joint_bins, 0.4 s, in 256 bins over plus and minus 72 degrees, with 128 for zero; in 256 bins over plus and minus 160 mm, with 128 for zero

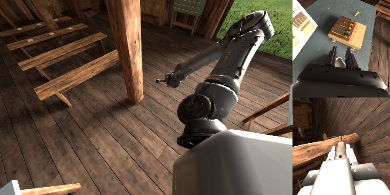R joints 47 131 -101 129 -19 -51 -130, 115 -715 234, 12 -75 -65, -35 58 -74, 32. L joints 98 109 -131 75 -14 39 -119, 336 726 171, 76 -21 -62, -27 -96 0, 30. Torso joints 545. Head -80 53. Camera 173 -73 820, 11 -59 -80, -98 -18 0

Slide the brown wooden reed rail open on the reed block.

128 128 128 128 128 128 128 1 128 128 128 128 128 128 128 83 128 128 128
